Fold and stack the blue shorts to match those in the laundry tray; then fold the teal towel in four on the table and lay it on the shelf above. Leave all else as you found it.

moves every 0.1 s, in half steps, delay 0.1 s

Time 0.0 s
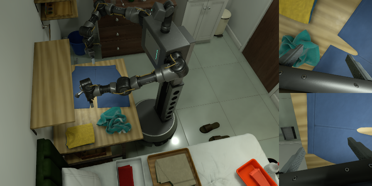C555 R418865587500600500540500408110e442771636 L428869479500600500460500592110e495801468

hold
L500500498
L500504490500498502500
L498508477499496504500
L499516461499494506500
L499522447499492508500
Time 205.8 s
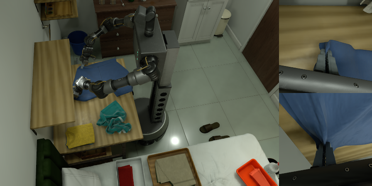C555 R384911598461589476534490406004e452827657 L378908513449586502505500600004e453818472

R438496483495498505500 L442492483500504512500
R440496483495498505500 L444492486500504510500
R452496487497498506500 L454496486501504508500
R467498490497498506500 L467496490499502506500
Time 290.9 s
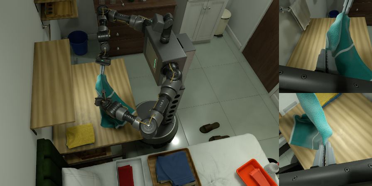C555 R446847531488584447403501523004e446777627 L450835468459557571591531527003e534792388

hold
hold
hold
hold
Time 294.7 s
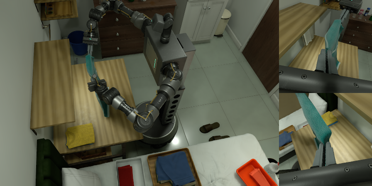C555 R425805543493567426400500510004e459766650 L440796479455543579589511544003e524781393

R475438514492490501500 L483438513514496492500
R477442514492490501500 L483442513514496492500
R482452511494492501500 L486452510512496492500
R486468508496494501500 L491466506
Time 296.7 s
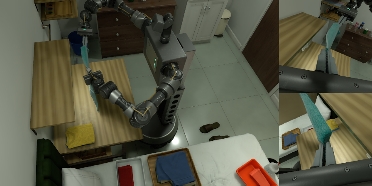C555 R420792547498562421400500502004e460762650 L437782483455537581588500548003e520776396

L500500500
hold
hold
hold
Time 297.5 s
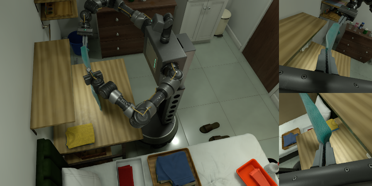C555 R420792547498562421400500502004e460762650 L436782483455537581588500548003e520776396

hold
hold
hold
hold
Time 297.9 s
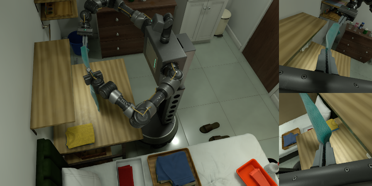C555 R420792547498562421400500502004e460762650 L436782483455537581588500548003e520776396

hold
hold
hold
hold
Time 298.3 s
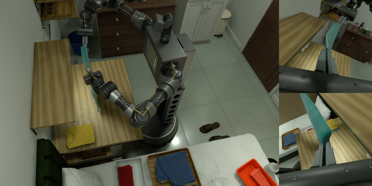C555 R420792547498562421400500502004e460762650 L436782483455537581588500548003e520776396

hold
hold
hold
hold
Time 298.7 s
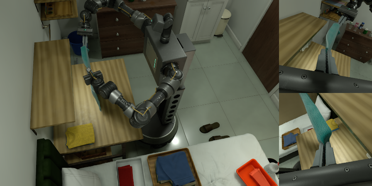C555 R420792547498562421400500502004e460762650 L436782483455537581588500548003e520776396

hold
hold
hold
hold
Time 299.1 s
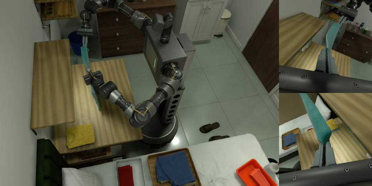C555 R420792547498562421400500502004e460762650 L436782483455537581588500548003e520776396

hold
hold
hold
hold
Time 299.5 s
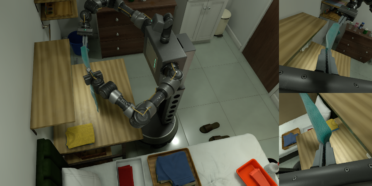C555 R420792547498562421400500502004e460762650 L436782483455537581588500548003e520776396

hold
hold
hold
hold
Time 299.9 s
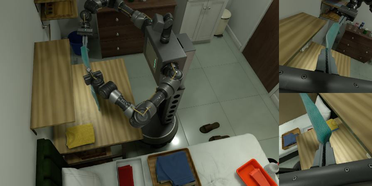C555 R420792547498562421400500502004e460762650 L436782483455537581588500548003e520776396

hold
hold
hold
hold
hold
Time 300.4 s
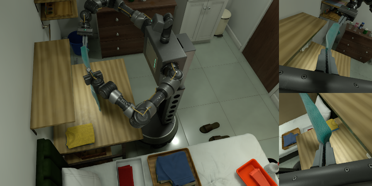C555 R420792547498562421400500502004e460762650 L436782483455537581588500548003e520776396

hold
hold
hold
hold
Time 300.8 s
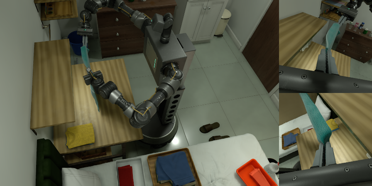C555 R420792547498562421400500502004e460762650 L436782483455537581588500548003e520776396

hold
hold
hold
hold
hold
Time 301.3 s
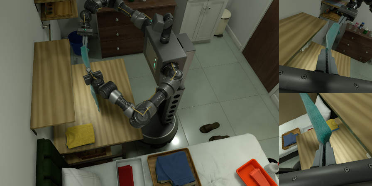C555 R420792547498562421400500502004e460762650 L436782483455537581588500548003e520776396

hold
hold
hold
hold
hold
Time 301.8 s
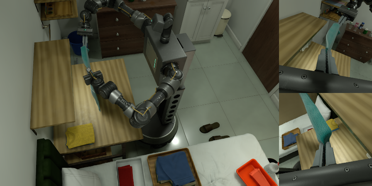C555 R420792547498562421400500502004e460762650 L436782483455537581588500548003e520776396

hold
hold
hold
hold
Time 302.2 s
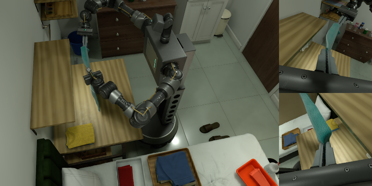C555 R420792547498562421400500502004e460762650 L436782483455537581588500548003e520776396

hold
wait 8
R504510501498498500500 L502512498500502500500
R508524503498496500500 L506528499
R519538508500494500500 L518542501500504500500
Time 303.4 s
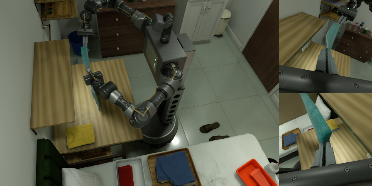C555 R420794547499561421400500501004e460763651 L437784482456537582588500547003e520777396

R531542510500492500500 L530546505500506500500
R542538514500492500500 L543540508
R552530516498494500500 L553532512500504500500
R556528516498494500500 L556528514500504500500
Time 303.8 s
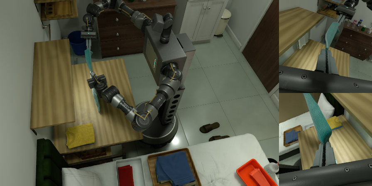C555 R428802549502561421400500497004e463768656 L445793484459537583590500544003e525783393

R556530516500494500500 L554532516500504500500
R552532514500494500500 L552534516
R550534513500494500500e522512526 L550536513500504498500e529516485
R548536513500494500500e521510528 L550536513500506498500
